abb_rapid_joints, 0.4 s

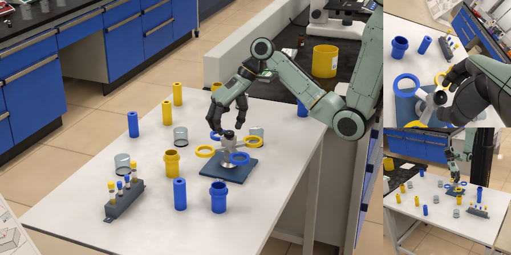R joints -12 4 120 31 -100 -46, 465 198 981, 0 0 -100, 35 94 0, 45, tips 17 25 148, 31 90 149, 8 89 149, -13 49 73. Torso joints 741. Base. Camera -586 1249 1755, 68 -58 -46, -66 -75 -3
MoveAbsJ [-12.0,3.7,120.2,31.0,-100.4,-45.6], vmax, fine, tool0;
g_MoveTo 45.1;
Set_thumb [16.7,24.9,148.1];
Set_index [31.1,89.5,149.4];
Set_middle [8.0,88.7,149.3];
Set_ring [-13.4,48.9,73.4];
Set_torso [741.2];
Set_base [0.0,0.0,0.0];

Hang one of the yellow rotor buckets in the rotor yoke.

MoveAbsJ [-16.9,7.7,120.6,26.4,-99.9,-35.8], vmax, fine, tool0;
g_MoveTo 66.9;
Set_thumb [18.7,13.9,148.1];
Set_index [30.7,98.5,149.7];
Set_middle [8.0,99.2,149.9];
Set_ring [-13.4,48.7,79.6];
Set_base [0.1,0.0,0.0];
